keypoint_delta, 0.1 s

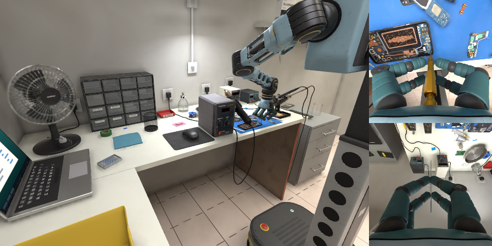R 583 45 1210, -27 82 51, -89 0 -46, 0, tips 19 -7 130, 19 6 130, -19 9 130, -19 -7 131. L 463 427 1036, 0 100 0, 94 0 33, 14, tips 19 15 109, 19 -15 109, -19 -15 109, -19 14 109. Base. Camera 1214, -1 39 92, 100 2 0

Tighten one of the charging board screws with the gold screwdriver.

R500500500t500502499i500497499m500496498r500504498 L511502508483499512516499485t500500500i500500500m500500500r500500500 B500500500
